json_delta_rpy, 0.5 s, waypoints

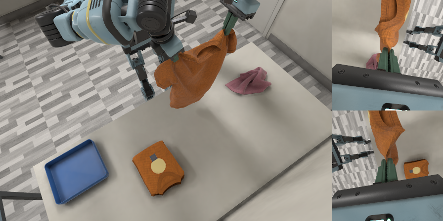R 496 -109 497, -3 27 -96, 100 1 -2, 2. L 501 102 497, 0 -27 -96, -100 0 0, 3. Base. Camera 867 -329 999, -40 17 -90, 52 85 -7

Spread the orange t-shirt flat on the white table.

{"right": {"position": {"x": -0.1, "y": -7.0, "z": 0.1}, "rotation": {"roll": 0.0, "pitch": 0.0, "yaw": -0.1}, "grip": 0.00}, "left": {"position": {"x": -0.1, "y": 5.0, "z": 0.1}, "rotation": {"roll": 0.0, "pitch": 0.0, "yaw": 0.1}, "grip": 0.00}}
